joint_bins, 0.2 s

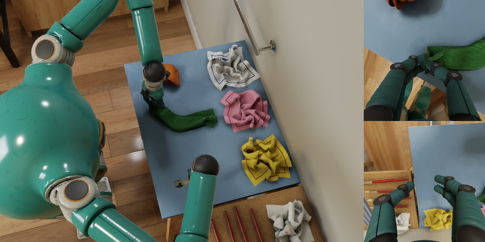R joints 113 84 -84 123 99 -80 -27, 429 -237 880, -1 0 -100, -1 100 0, 40, tips 0 -29 145, 12 28 147, -12 28 147. L joints 133 61 -119 130 -88 57 31, 371 151 800, -3 6 -100, 52 -85 -6, 0, tips 0 9 146, 12 -4 148, -12 -5 147. Torso joints 390. Base. Camera 228 -532 2180, 15 38 -91, 96 -27 5

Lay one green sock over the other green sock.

128 128 128 128 128 128 128 81 128 128 128 128 128 128 128 128 128 130 111 132 111 151 145 120 0 128 128 128 128 128 128 128 128 128 128 128 128 128
